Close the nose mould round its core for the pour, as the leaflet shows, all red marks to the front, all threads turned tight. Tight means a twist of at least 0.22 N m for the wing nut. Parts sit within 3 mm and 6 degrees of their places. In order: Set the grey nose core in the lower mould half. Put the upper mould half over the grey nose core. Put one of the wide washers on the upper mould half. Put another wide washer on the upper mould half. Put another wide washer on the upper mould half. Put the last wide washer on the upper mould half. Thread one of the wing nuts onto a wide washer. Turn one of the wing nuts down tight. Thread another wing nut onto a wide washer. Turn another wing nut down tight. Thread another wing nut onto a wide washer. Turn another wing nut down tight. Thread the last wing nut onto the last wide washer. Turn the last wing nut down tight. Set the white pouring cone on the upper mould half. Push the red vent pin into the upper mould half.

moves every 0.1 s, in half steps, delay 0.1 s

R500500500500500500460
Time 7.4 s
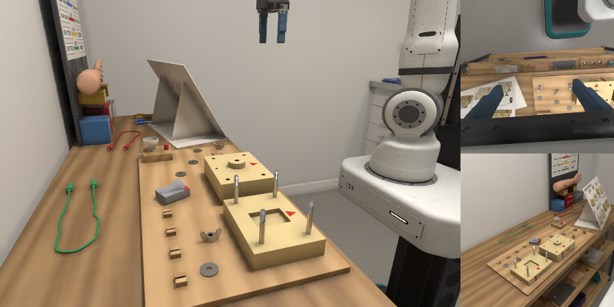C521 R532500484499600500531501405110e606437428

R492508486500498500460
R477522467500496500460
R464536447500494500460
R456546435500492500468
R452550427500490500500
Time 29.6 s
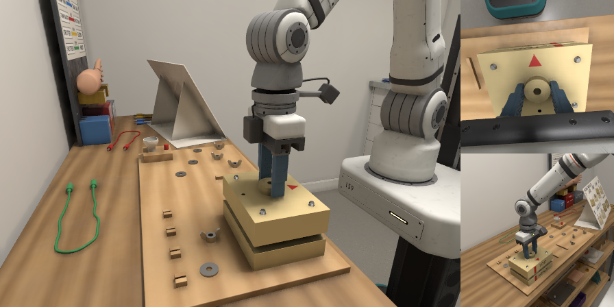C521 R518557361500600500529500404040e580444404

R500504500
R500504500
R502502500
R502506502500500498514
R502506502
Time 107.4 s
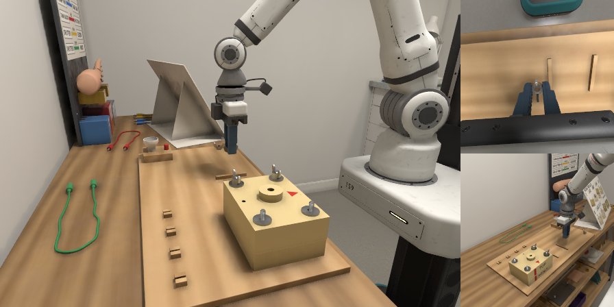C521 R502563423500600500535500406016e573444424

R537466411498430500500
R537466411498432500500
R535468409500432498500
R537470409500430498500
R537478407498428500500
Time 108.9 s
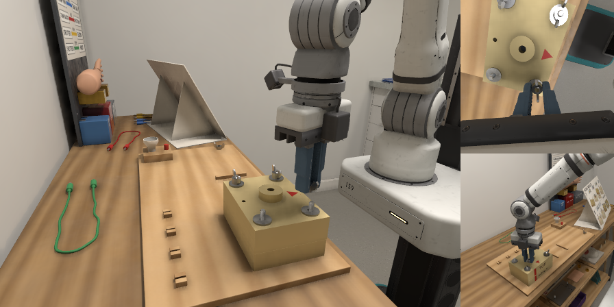C521 R531552351500600500576500565016e588442404

hold
R500500500
hold
R500500500
R500504500
R500508500
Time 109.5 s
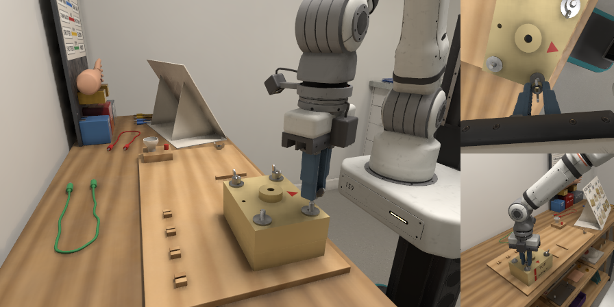C521 R532553349500600499572501569016e587442403

R500508500
R500506502
R500506502
R500506500
R500508500
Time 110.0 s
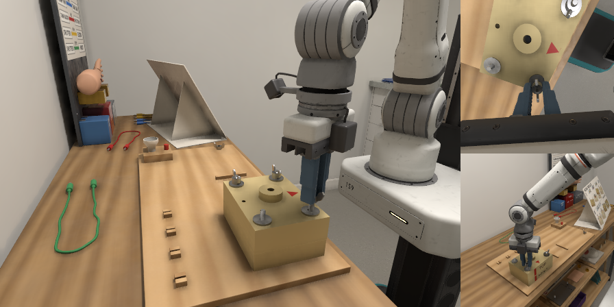C521 R532555349500600499572501569016e586443402

R500508500
R500510500
R500510500
hold
hold
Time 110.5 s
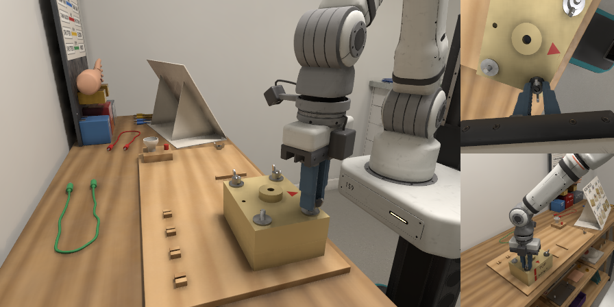C521 R532558349500600500572501569016e585443401

R500498500
hold
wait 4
R500500500500540500500
R500500500500580500500
R500500500500600500500
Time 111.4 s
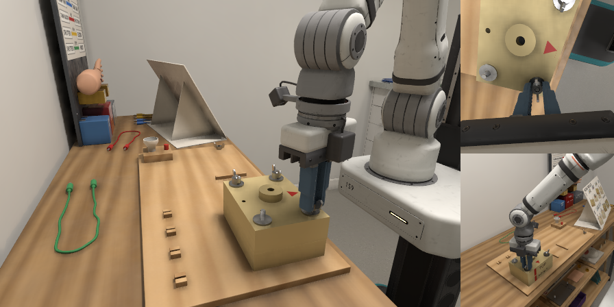C521 R532558349500600500585500553016e585443401

R500500500500608500500
R500500500500612500500
R500500500500604500500
R500500500500566500500
hold
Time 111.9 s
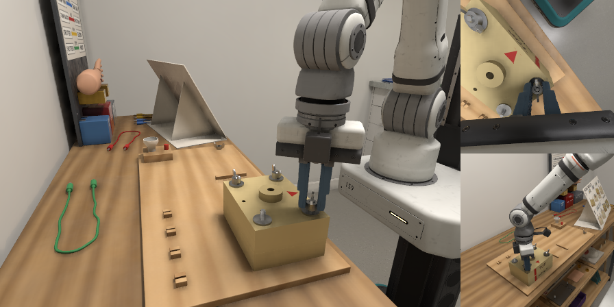C521 R532558349500600499593500463016e585443401

hold
hold
R500500500500500500510
R500500500500500500509
hold
hold
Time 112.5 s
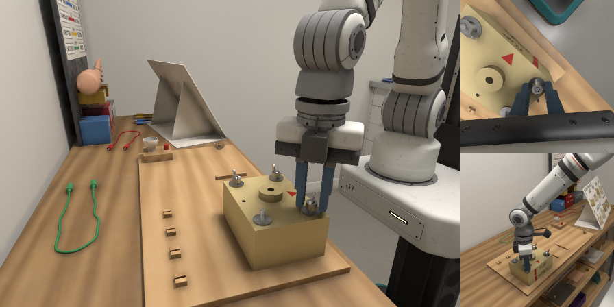C521 R532558349500600499591500459025e585443401

R500488500
R502468500
R508464494500500500475
R519480483
R521502481
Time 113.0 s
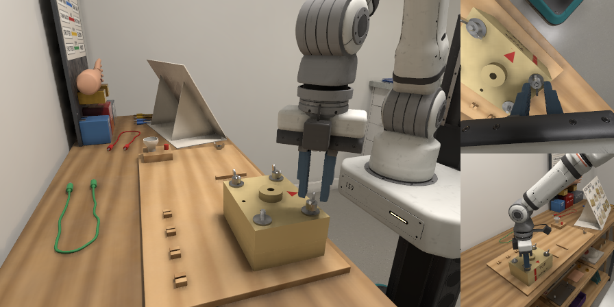C521 R532553349500600499591500459016e587442403

R516518487
R498520490500496500500
R479512483500490500500
R468504487500484500500
R462500503500482500500
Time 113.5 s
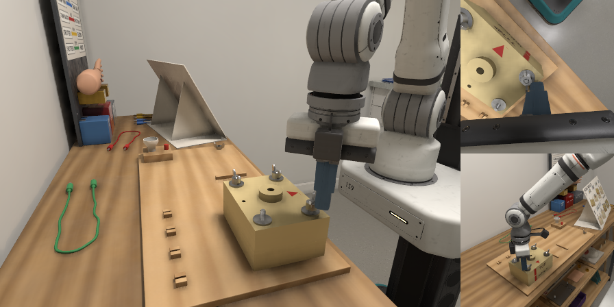C521 R533556344500600500593500462000e586443399

R463498519500482500500
R471498533500482500500
R489500540500482500500
R509500542500482500500
R523500535500482500500
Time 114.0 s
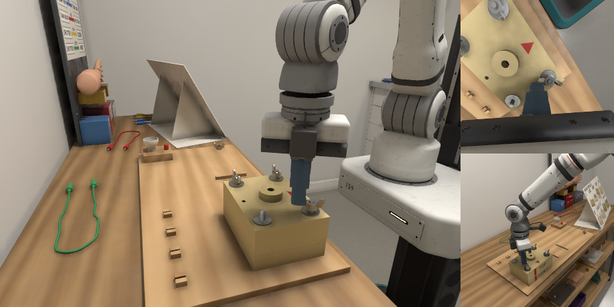C521 R526556349500600500598500478000e583444400

R537500523500482500500
R542498507500482500500
R542500491502482500500
R533500475500482500500
R519500461500482500500
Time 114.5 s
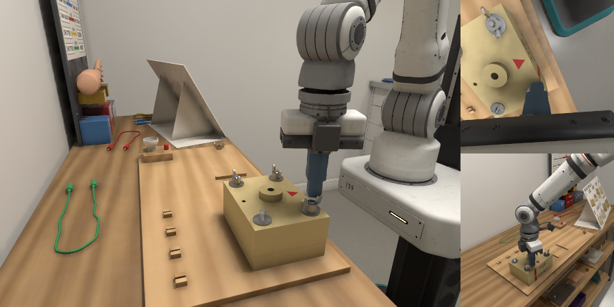C521 R535556354500600500600500495000e589441405

R501500458500482500500
R485500458500482500500
R469500469500482500500
R460500485498482500500
R458500501498482500500
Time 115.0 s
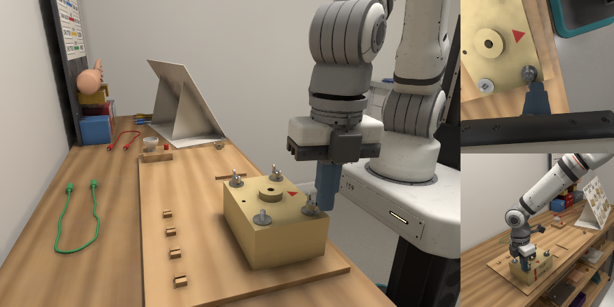C521 R534556344500600501599500512000e586443399

R463500519500482500500
R475498533500482500500
R489500542500482500500
R505500542500482500500
R523500537500482500500
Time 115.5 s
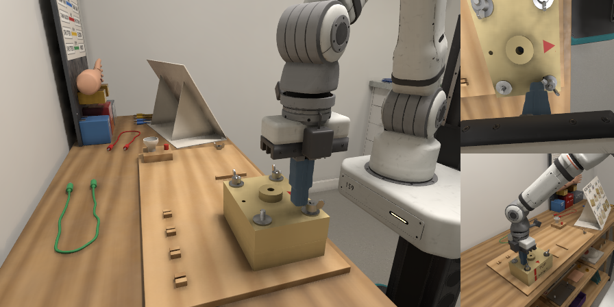C521 R526556349500600500596500528000e583444400

R537500523500482502500
R544500511502482500500
R542498491502482500500
R533500473500482500500
R519500463500482498500
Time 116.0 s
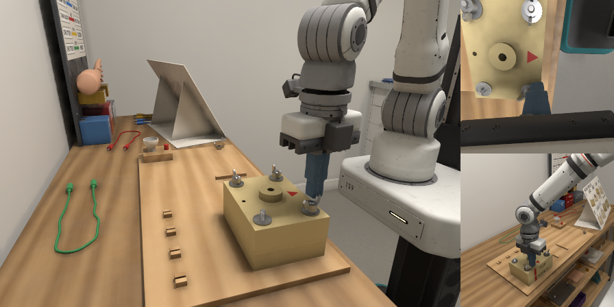C521 R535556354499600500590501544000e589441405

R505500458500482498500
R485500458500482500500
R469500469500482500500
R461500483498482500500
R456500501498482500500
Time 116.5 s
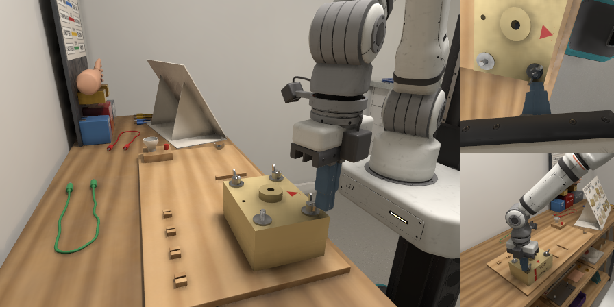C521 R534556344500600501581500558000e586443399

R463500519498482500500
R473500533500482500500
R487500540500482500500
R505500542500482502500
R523498535500482502500
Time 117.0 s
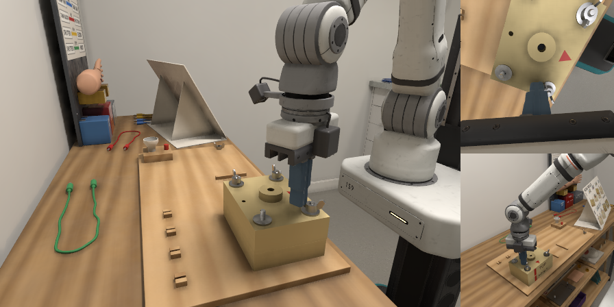C521 R526556349501600500570500571000e583444400

R537498527502482500500
R540500509500482500500
R540500487500482500500
R527494483502486500500
R514486492
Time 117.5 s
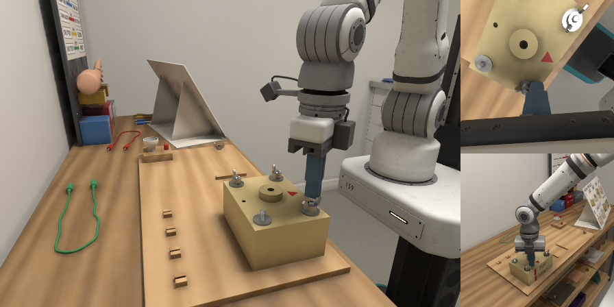C521 R534556353499600499557501582000e589442404

R494480490500498498528
R475484481
R473490479
R486496488
hold
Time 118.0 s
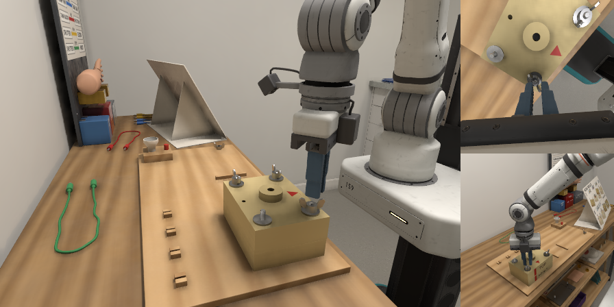C521 R532553349500600500554500584016e587442403

R500500502
hold
hold
hold
R500514500500498500500
R498526500500496500500
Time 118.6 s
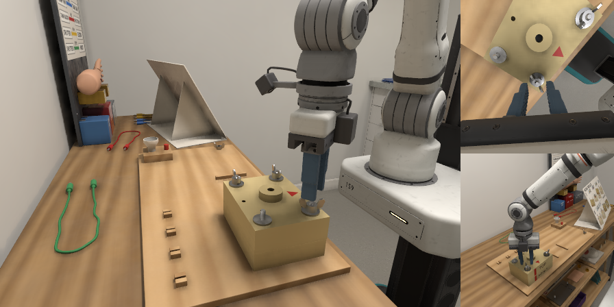C521 R532552349500600500554500584028e587442403

R500532500500496500500
R500528500
hold
R500504500
hold
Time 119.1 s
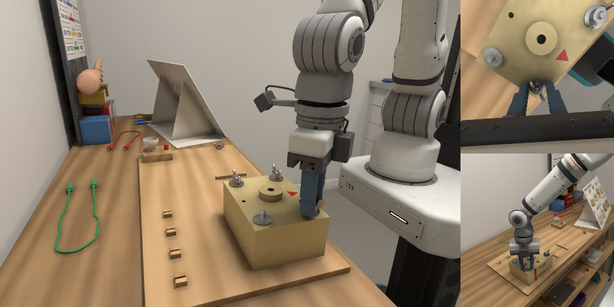C521 R531559349500600500552500585028e584444400

R500500500500500500472
R500500500
hold
hold
R500500500
hold
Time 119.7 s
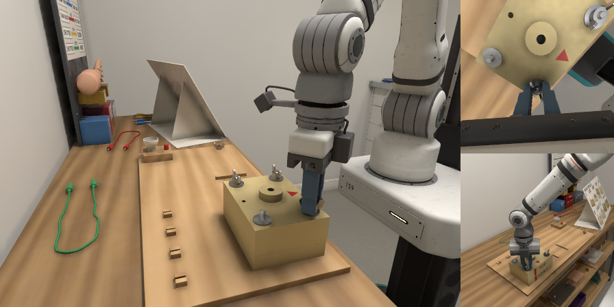C521 R532559349500600500552500585015e584444400

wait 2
R500500500500542500500
R500500500500586500500
R500500498500602502500
R500500498500604502500
R500500498500604500500
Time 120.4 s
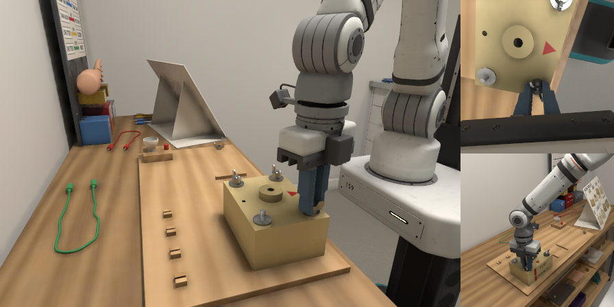C521 R532559349500600500587500550015e584444400

R500500498500600500500
R498500498500576500500
R498500498500550500500
R498500498500528500500
hold
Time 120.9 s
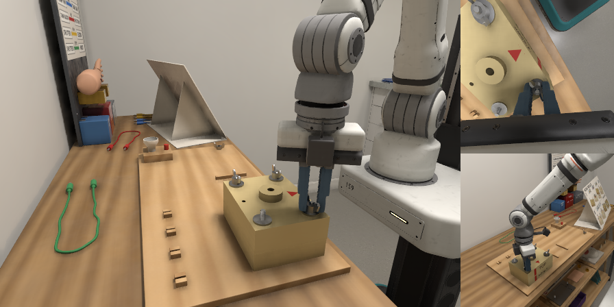C521 R532559349500600500597500478015e584444400

hold
R498500500500502500513
hold
hold
hold
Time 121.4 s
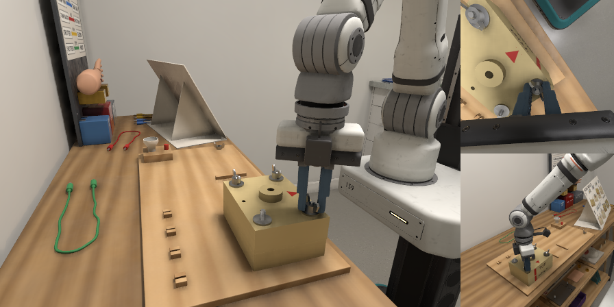C521 R532559349500600500596500473021e584444400

hold
hold
R500496500
R500474500
R500454502500502500500
R496454514498506502500
